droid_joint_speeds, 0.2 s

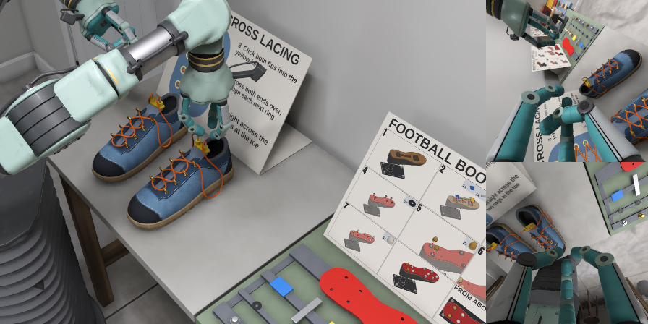R joints 127 1 -122 40 -85 124 -75, 584 -62 287, -1 4 -100, -44 -90 -4, 15, tips 0 -16 147, 13 8 147, -13 7 147. L joints 131 68 -99 132 -98 49 -106, 452 158 314, 62 -65 -44, -77 -41 -48, 21, tips 0 -29 101, 12 -7 147, -12 -7 147. Torso joints 199. Base. Camera 533 -887 1000, 10 71 -70, 99 -14 0

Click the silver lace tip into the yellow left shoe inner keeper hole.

done
